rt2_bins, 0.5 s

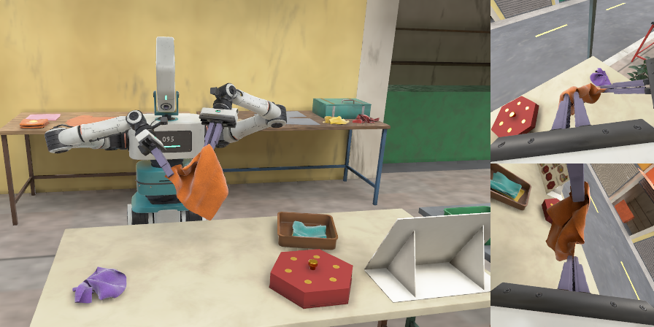R 543 -19 1104, 70 41 -58, 71 -44 55, 2. L 547 111 1186, 65 -36 -66, -49 -87 0, 9. Base. Camera 2008 -117 1606, -93 23 -30, 23 97 4

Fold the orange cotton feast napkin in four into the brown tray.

0 127 117 166 64 127 133 255 128 129 115 126 125 96 255 128 128 128
